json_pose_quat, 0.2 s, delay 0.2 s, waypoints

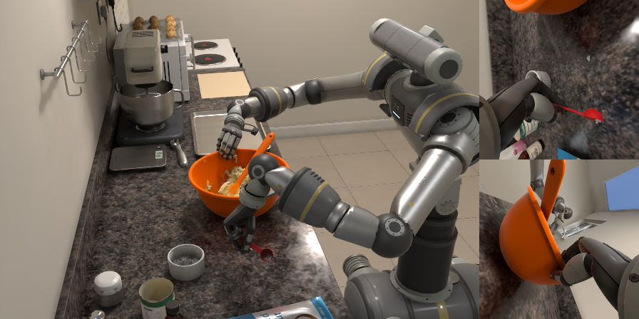R 634 -161 1018, 43 56 -71, -11 81 57, 0, tips 13 30 105, 18 41 105, 3 43 106, -11 47 103, -23 40 91. L 640 267 989, -6 55 -84, -72 56 42, 0, tips 11 -40 102, 19 -38 104, 6 -45 105, -9 -36 47, -18 -35 42. Camera 766 1288 1769, -10 -88 -46, -99 13 -3
{"right": {"position": [0.634, -0.161, 1.018], "rotation": [0.229, 0.019, 0.924, 0.305], "gripper": 0.000, "thumb": [0.013, 0.030, 0.105], "index": [0.018, 0.041, 0.105], "middle": [0.003, 0.043, 0.106], "ring": [-0.011, 0.047, 0.103], "little": [-0.023, 0.040, 0.091]}, "left": {"position": [0.640, 0.267, 0.989], "rotation": [0.086, -0.381, 0.879, 0.274], "gripper": 0.000, "thumb": [0.011, -0.040, 0.102], "index": [0.019, -0.038, 0.104], "middle": [0.006, -0.045, 0.105], "ring": [-0.009, -0.036, 0.047], "little": [-0.018, -0.035, 0.042]}}

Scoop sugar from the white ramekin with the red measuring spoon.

{"right": {"position": [0.634, -0.161, 1.019], "rotation": [0.229, 0.020, 0.924, 0.306], "thumb": [0.015, 0.040, 0.101], "index": [0.017, 0.037, 0.103], "middle": [0.004, 0.038, 0.103], "ring": [-0.011, 0.043, 0.101], "little": [-0.024, 0.040, 0.091]}, "left": {"position": [0.621, 0.272, 0.947], "rotation": [0.068, -0.398, 0.867, 0.291], "thumb": [0.015, -0.052, 0.097], "index": [0.017, -0.031, 0.100], "middle": [0.004, -0.036, 0.101], "little": [-0.018, -0.034, 0.044]}}
